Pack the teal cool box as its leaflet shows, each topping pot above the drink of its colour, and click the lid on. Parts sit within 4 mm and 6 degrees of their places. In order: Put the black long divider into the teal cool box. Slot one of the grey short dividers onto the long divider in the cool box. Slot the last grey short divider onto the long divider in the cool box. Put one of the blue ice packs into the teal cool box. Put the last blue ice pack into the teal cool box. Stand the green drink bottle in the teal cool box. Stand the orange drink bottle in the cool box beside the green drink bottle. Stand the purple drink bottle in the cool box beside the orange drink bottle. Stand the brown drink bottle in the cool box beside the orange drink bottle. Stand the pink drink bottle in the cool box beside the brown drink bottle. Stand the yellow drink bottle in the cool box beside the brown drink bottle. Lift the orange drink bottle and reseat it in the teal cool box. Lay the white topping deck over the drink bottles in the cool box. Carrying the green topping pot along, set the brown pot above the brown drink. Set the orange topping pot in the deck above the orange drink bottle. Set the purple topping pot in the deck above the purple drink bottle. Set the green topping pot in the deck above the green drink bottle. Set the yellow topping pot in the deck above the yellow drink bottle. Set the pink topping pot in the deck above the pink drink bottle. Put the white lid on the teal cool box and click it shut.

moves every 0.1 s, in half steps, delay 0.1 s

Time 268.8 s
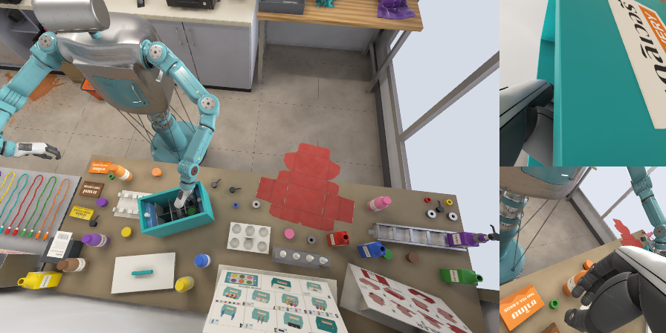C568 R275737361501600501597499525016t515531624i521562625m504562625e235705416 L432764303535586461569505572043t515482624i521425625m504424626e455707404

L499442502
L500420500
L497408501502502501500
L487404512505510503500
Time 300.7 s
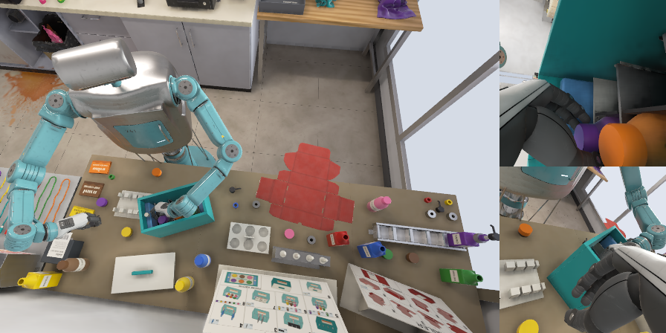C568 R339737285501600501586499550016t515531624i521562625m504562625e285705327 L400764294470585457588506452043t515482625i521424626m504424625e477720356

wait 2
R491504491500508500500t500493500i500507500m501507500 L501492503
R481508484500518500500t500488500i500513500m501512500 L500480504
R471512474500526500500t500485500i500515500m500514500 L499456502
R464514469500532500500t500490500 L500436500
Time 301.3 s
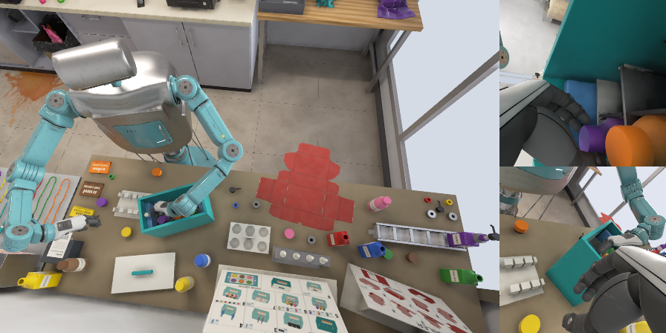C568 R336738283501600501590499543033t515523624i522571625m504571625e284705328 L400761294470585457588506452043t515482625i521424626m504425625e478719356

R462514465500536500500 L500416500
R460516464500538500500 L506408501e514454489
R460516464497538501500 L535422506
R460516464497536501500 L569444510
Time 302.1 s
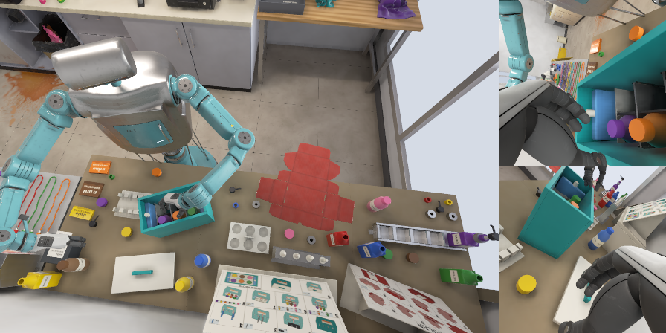C568 R320744268501600501600499491048t515515624i522578625m504578625e277706333 L422738297470585457588506452043t515482625i521424626m504425625e490708362

R461516462497536501500 L611498516
R463516463497536501500 L614498515
R462516465500538500500 L613498517
R460514464500538500500 L611498516
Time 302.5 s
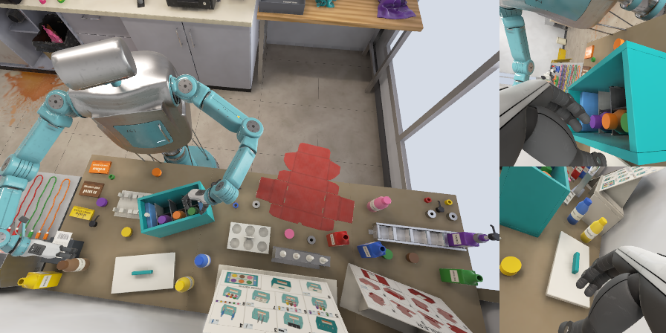C568 R313747261501600500595499469048t515515624i522578625m504578625e276707334 L442737300470585457588507452043t515482625i521424626m504425625e499706372

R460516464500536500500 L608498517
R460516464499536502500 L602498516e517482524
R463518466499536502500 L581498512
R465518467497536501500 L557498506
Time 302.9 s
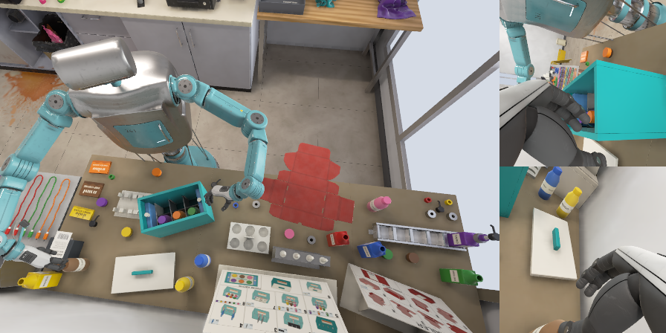C568 R304750253500600500583500445048t515515624i522578625m504578625e275707334 L465737303470585457588507452043t515482625i521424626m504425625e504703379

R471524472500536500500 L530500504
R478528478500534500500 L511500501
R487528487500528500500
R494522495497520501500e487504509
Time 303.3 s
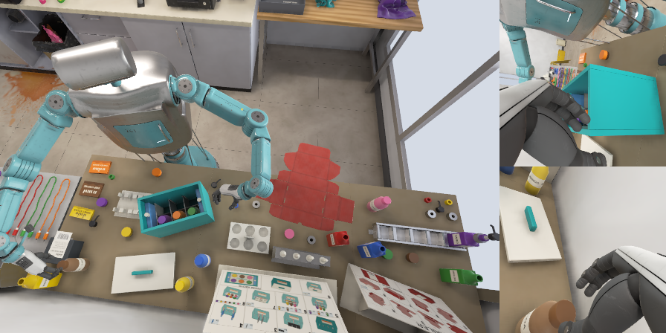C568 R298755248500600500566500425048t515515624i522578625m504578625e276708334 L473737305470585457587507452043t515482625i521424626m504425625e504702380

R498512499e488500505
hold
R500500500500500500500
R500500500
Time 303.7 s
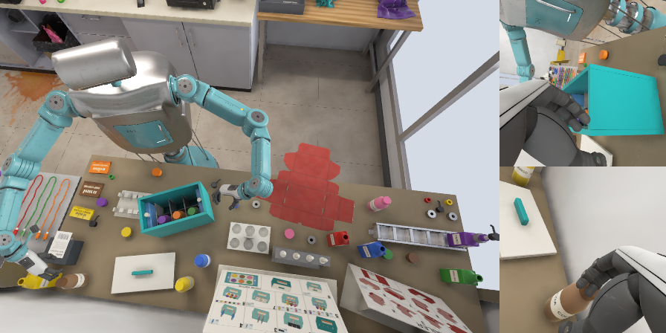C568 R297758247500600499560499420048t515515624i522578625m504578625e274709336 L473737304470585457588506452043t515482625i521424626m504425625e504702380

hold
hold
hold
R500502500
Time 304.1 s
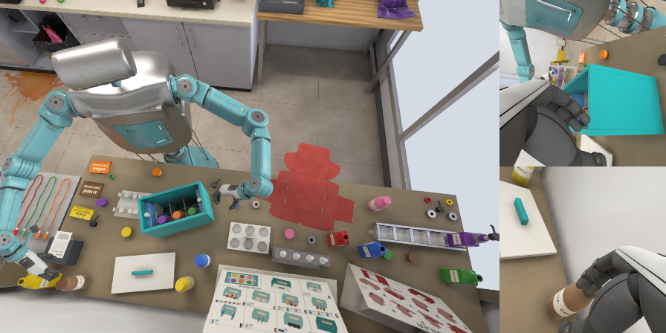C568 R297758247500600499559500420048t515515624i522578625m504578625e274709336 L473737304470585457588506452043t515482625i521424626m504425625e504702380

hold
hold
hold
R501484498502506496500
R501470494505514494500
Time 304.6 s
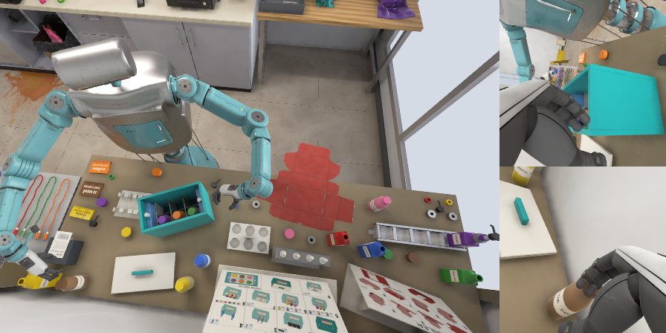C568 R297758247500600499559500420048t515515624i522578625m504578625e274709336 L473737304470585457588506452043t515482625i521424626m504425625e504702380

R500472487505524489500
R502484483506530488500
R501494480505532485500
R501498480506534483500
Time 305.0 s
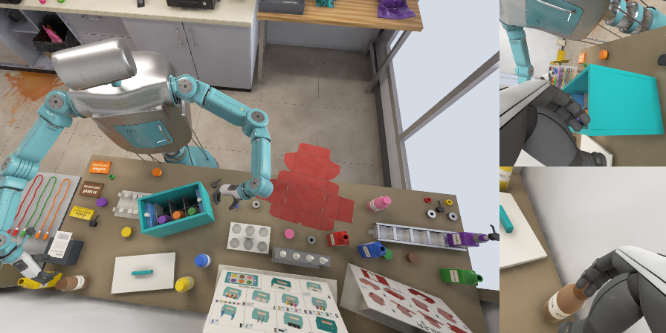C568 R298754245507600503546499411048t515515624i522578625m504578625e275707335 L473737304470585457588506452043t515482625i521424626m504425625e504702380

R503500481505534482500
R502500483504534484500
R502500483502534483500
R500500482500534482500
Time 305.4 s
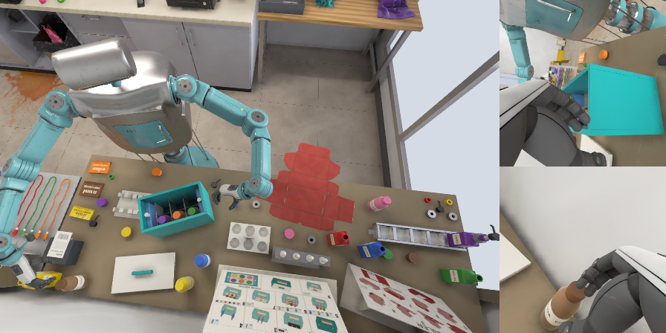C568 R299753241520598503523498403048t515515624i522578625m504578625e276708334 L473737304470585457588506452043t515482625i521424626m504425625e504702380

R502502483499534484500
R502502483499534484500
R502500483497534483500
R502500483497534483500
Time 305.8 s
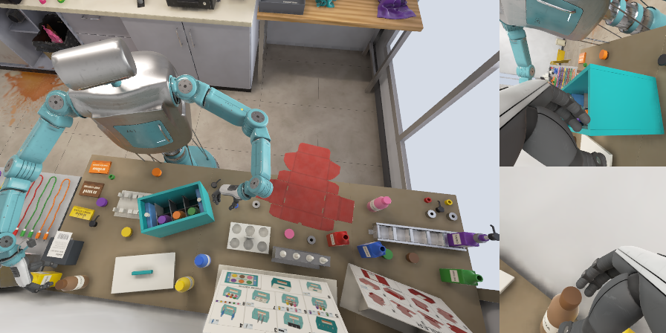C568 R299753237530595498502497400048t515515624i522578625m504578625e276709334 L473737304470585457588506452043t515482625i521424626m504425625e504702380

R501502485496534482500
R504502484495534484500
R503502486493534483500
R504502484493534483500
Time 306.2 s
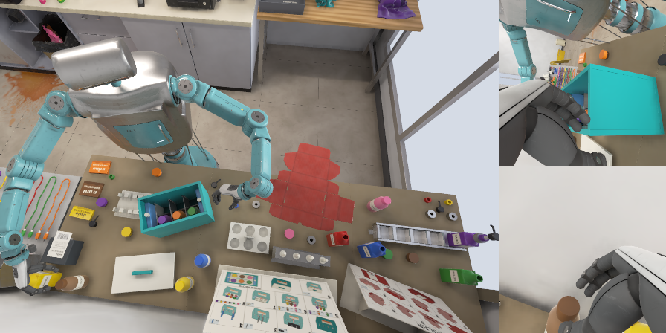C568 R300753233541590485474496404048t515515624i522578625m504578625e276712336 L473737304470585457588506452043t515482625i521424626m504425625e504702380

R501504485492534485500e500510504
R505512487491530487500e503512504
R503522490494524490500
R504530493496516494500
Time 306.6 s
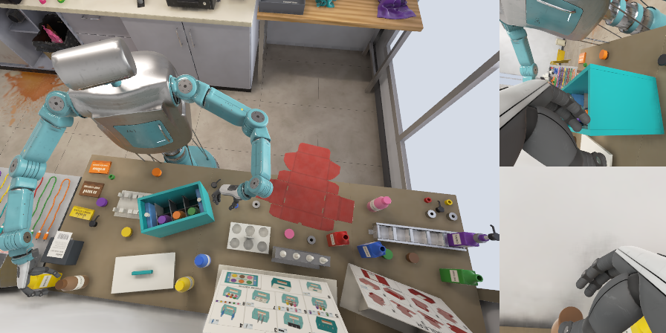C568 R301754229545584470451495413048t515515624i522578625m504578625e276714337 L473737304470585457588506452043t515482625i521424626m504425625e504702380

R502522496497508496500
hold
hold
hold
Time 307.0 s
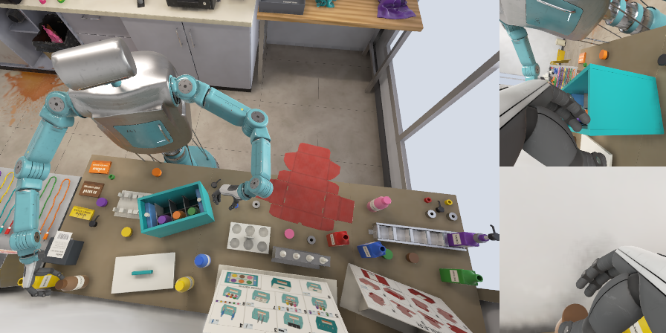C568 R301758228546582465445495417048t515515624i522578625m504578625e277717337 L473737304470585457588506452043t515482625i521424626m504425625e504702380

R500516500
R500532500
R500538500
R500532500
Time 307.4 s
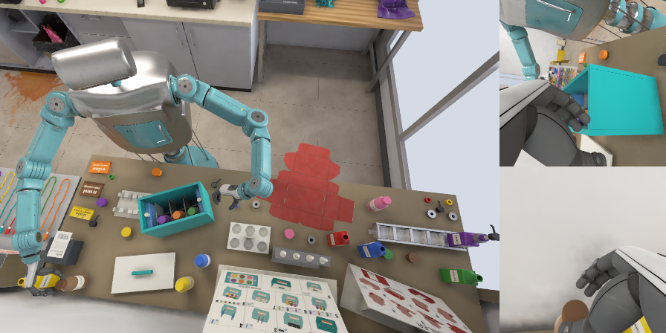C568 R301761228546582465445495417048t515515624i522578625m504578625e278718337 L473737304470585457588506452043t515482625i521424626m504425625e504702380

R499520502
hold
hold
hold
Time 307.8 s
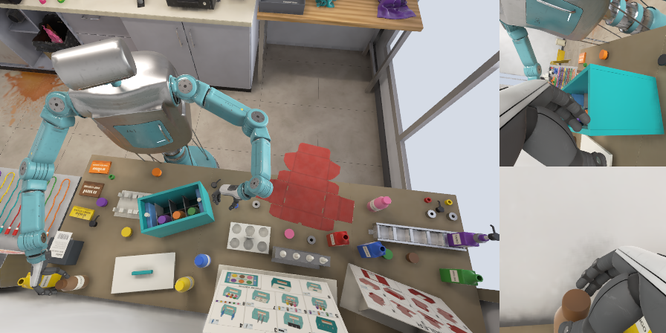C568 R301766228546582465445495417048t515515624i522578625m504578625e280720337 L473737304470585457588506452043t515482625i521424626m504425625e504702380

Rt500505500i500495500m500496500
hold
Rt500505500m500496500
Rt500504500i500496500m500496500
Rt500504500i500496500m500496500
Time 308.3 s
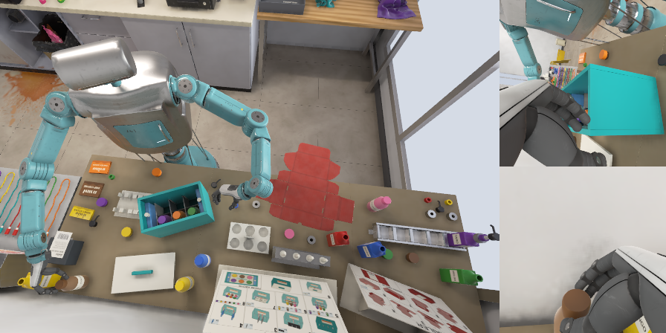C568 R301766228546582465445495417039t515520624i522574625m504574625e280720337 L473737304470585457588506452043t515482625i521424626m504425625e504702380

Ri500496500m500496500
Rt500504500i500502500m500496500
Rt500499500m500496500
Rt500504500i499497500m500499500
Rt501514497i499490499m500496499
Rt501515496i499489498
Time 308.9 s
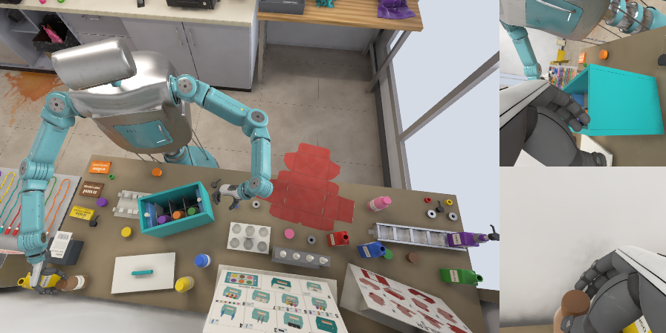C568 R301766228546582465445495417034t515522624i521573625m504569625e279720337 L473737304470585457588506452043t515482625i521424626m504425625e504702380

Rt501516496i500490498m501495498
R500490500t501516496i500489497m501494498
R500470500t502518496i500487497m501492498
R502444501500494500500t502520495i499486497
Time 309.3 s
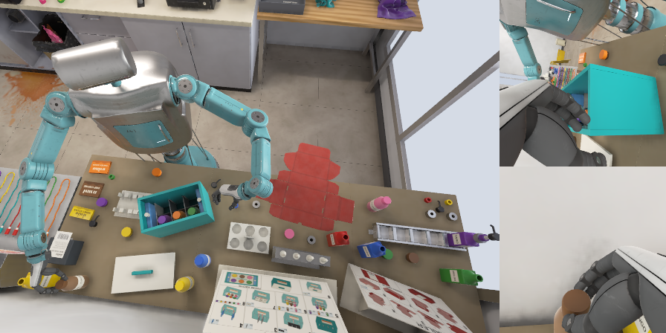C568 R301766229545582465445495417030t515525624i521571625m504570625e279720337 L473737304470585457588506452043t515482625i521424626m504425625e504702380

R509422505500484500500t503523493i499485496m500491497
R525412517500474500500t503526492i499484496m500491497
R544416533500466500500
R562426547500464500500i499484495e468472511
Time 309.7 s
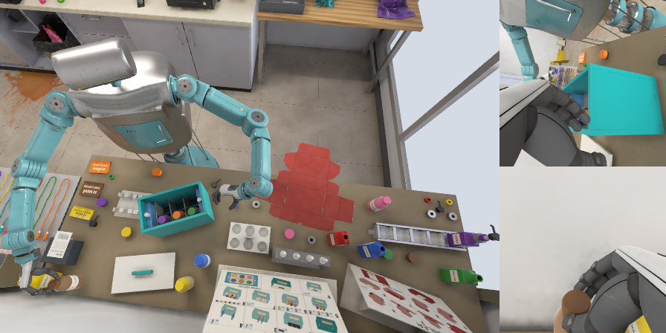C568 R304752230549582470454495412030t514525624i521570625m504569625e275714338 L473737304470585457588506452043t515482625i521424626m504425625e504702380

R571436554500464500500e472476511
R577444557500464500500
R580448558502464501500
R579450560502466501500
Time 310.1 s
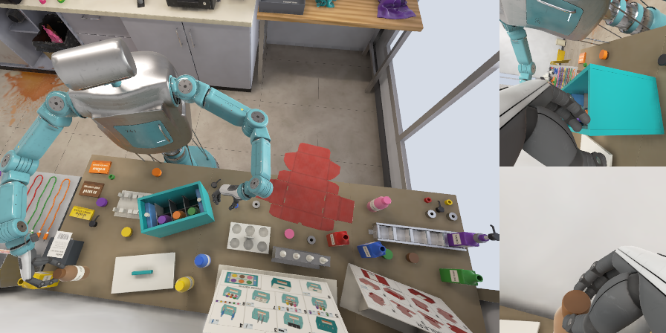C568 R316739239554582481474495403030t514525624i521569625m504569625e269710340 L473737304470585457588506452043t515482625i521424626m504425625e504702380

R582450559500466500500
R580450558500466500500
R582448559500466500500
R582450559500466500500t505526492
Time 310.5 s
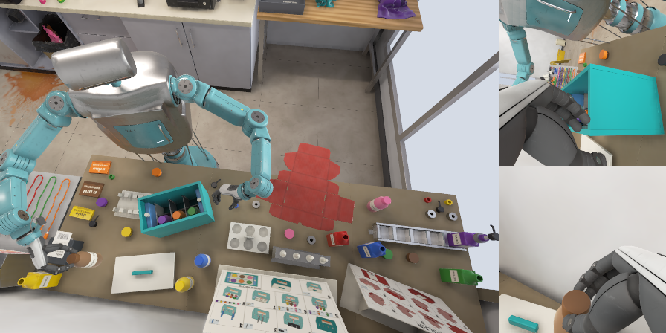C568 R333729252556583495499495400030t514525624i521569625m504569625e269708340 L473737304470585457588506452043t515482625i521424626m504425625e504702380

R580450558500466500500
R580450558500466500500e523484476
R580448558500466500500e527480473
R580450558500466500500e533482470
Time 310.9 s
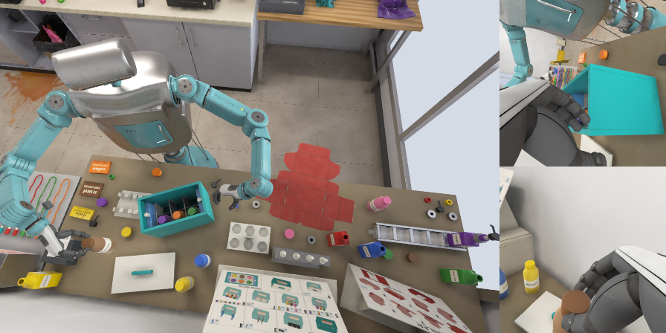C568 R352718267554583510526494404030t515524624i521569625m504568625e273705336 L473737304470585457588506452043t515482625i521424626m504425625e504702380

R580452558502466501500e540484469
R580450558502466501500e546482467
R580448558500466500500
R582450559500466500500
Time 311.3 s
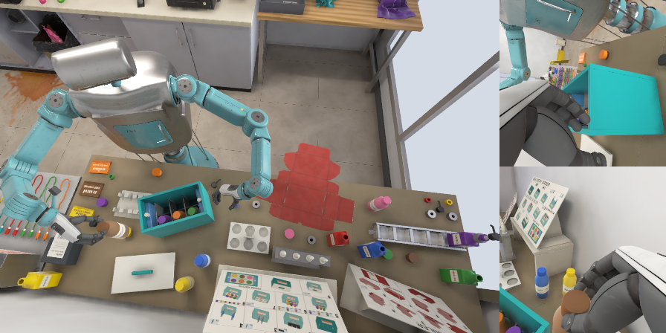C568 R367709278550584522546495411030t515524624i521569625m504568625e281702329 L473737304470585457588506452043t515482625i521424626m504425625e504702380

R583450558500466500500
R582450559500466500500
R582450559500466500500
R580452558500466500500
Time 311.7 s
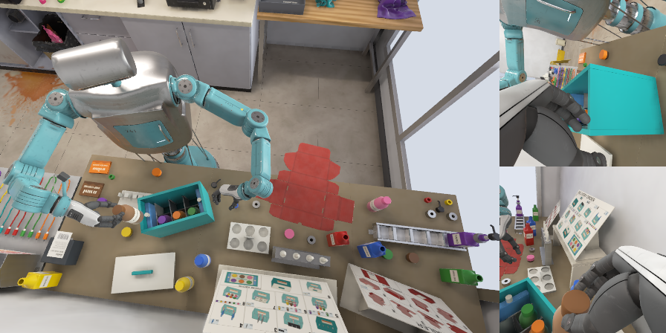C568 R386697292542584535569495428030t515524624i521569625m504568625e294697322 L473737304470585457588506452043t515482625i521424626m504425625e504702380

R580458558498466499500
R576474554498464499500
R566496547500464500500
R554524536500464500500
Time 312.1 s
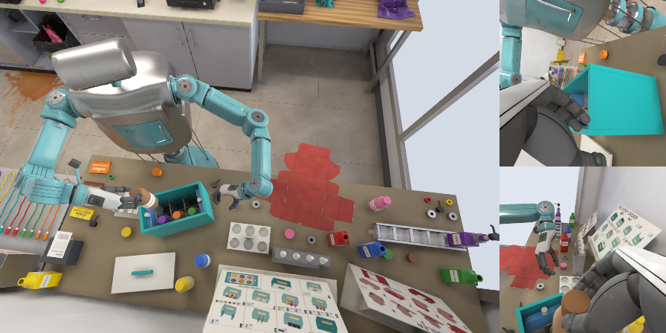C568 R402689305532584543585495447030t516524624i521569625m504568625e310692318 L473737304470585457588506452043t515482625i521424626m504425625e504702380

R540548527498462499500
R527564518498464499500
R517570511500470500500
R511564505500476500500e520526505
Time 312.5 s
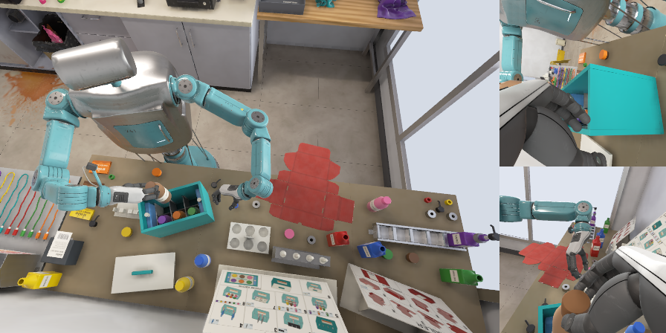C568 R411698311519585550596495472030t516524624i521569625m504568625e321696318 L473737304470585457588506452043t515482625i521424626m504425625e504702380

R505550503500484500500e512518504
R500528500500490500500
R498512499
Rt502526492
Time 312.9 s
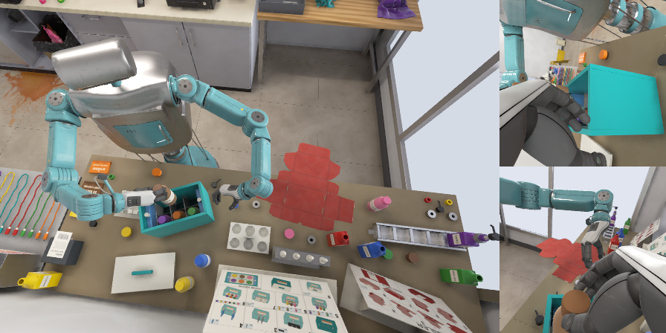C568 R412709312513584552599495484030t516524624i521569625m504568625e324700319 L473737304470585457588506452043t515482625i521424626m504425625e504702380

R500498500
hold
R500502500
R498522499
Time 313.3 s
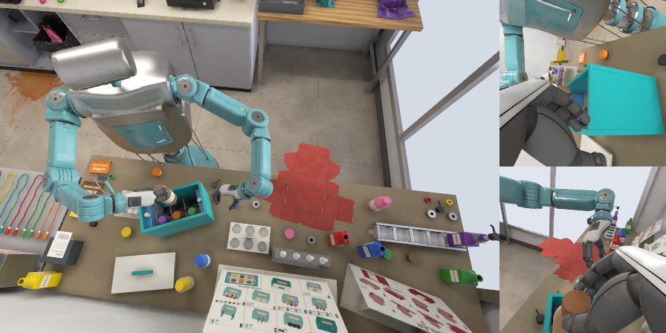C568 R412709312512584552599495485030t515524624i521569625m504568625e325700319 L473737304470585457588506452043t515482625i521424626m504425625e504702380

R498546499502500501500
R497570501504500502500
R496580503
R497580505
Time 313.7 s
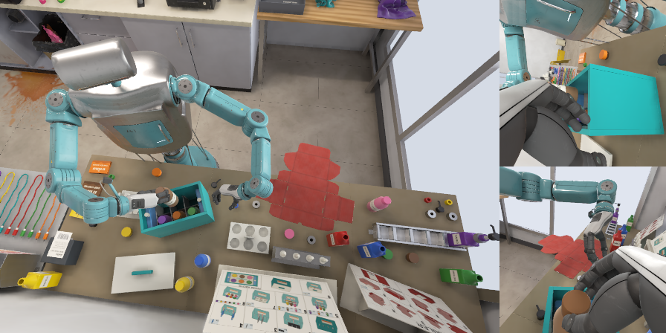C568 R412718312512584553599496485030t515524624i521569625m504569625e324706320 L473737304470585457588506452043t515482625i521424626m504425625e504702380

R497568505
R498552504
R499538502
R500534500
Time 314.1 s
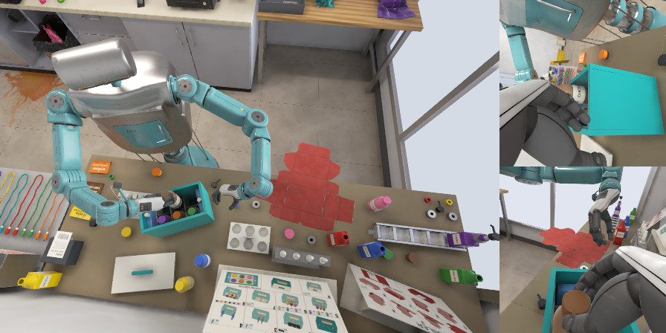C568 R411733313512584554599496485030t515524624i521569625m504569625e322714323 L473737304470585457588506452043t515482625i521424626m504425625e504702380

R500538500
R500554500e498518508
R500570500
R500580500
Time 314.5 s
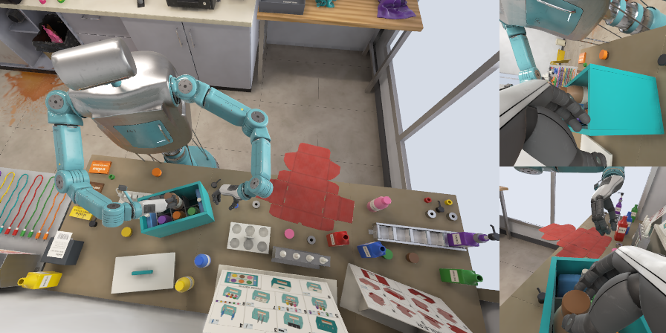C568 R411740313512584553599496485030t515524624i521569625m504569625e321718325 L473737304470585457588506452043t515482625i521424626m504425625e504702380

R500580500
R500564500
R500548500499500502500
R500534500
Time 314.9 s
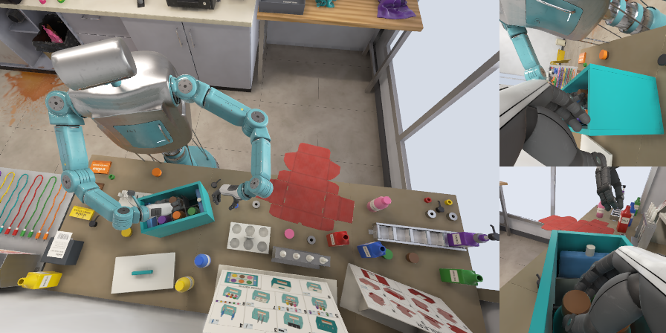C568 R411758313511584554599496485030t514524624i521569625m504568625e322724328 L473737304470585457588506452043t515482625i521424626m504425625e504702380

R500524500
R500512500t504526492
hold
hold
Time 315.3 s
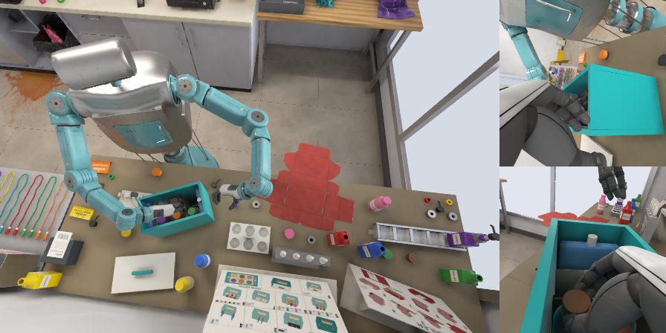C568 R411763313511584553599496485030t515524624i521569625m504568625e323726329 L473737304470585457588506452043t515482625i521424626m504425625e504702380

R499508502t502520494i499488497m500493497
Rt500507498i500496499m500498499
Rt499500500i500501500m500501500
Rt500499500i500501500m500502500 L500500500
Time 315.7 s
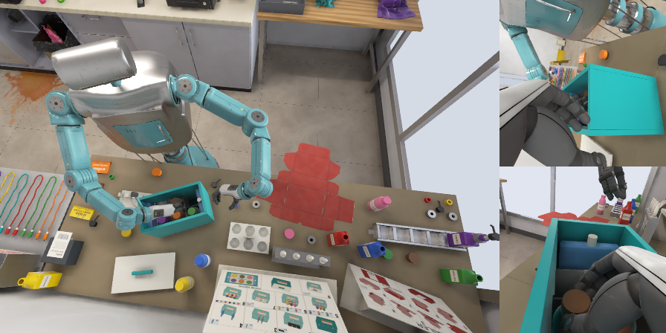C568 R411763313511584553599496485030t516524624i521569625m504568625e323726329 L473737305470585457588506452043t515482625i521424626m504425625e504702380

Rt500499500i500502500m500502500
Rt500498500i500502500m500503500
Rt499495500i500505500m500505500
hold
